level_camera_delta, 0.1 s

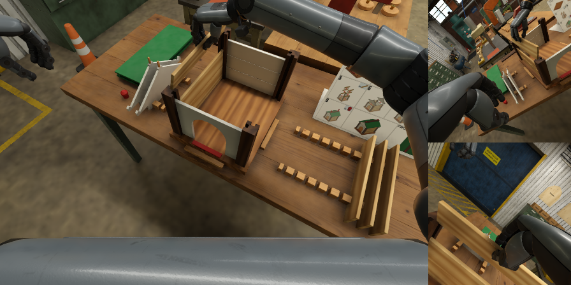R -36 385 563, -27 95 14, -87 -30 40, 3, tips 17 35 123, 24 55 125, 6 55 124, -13 54 121. L -381 305 360, 0 100 0, -42 0 -91, 22, tips 17 -27 124, 25 -66 125, 6 -66 124, -14 -66 121. Base. Head 0 60. Camera 686, 0 87 50, 100 0 0

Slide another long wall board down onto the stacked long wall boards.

R499501500498500501497t507540478i498474486m500491495r501493497 L500500500t500500500i500500500m500500500r500500500 B500500500
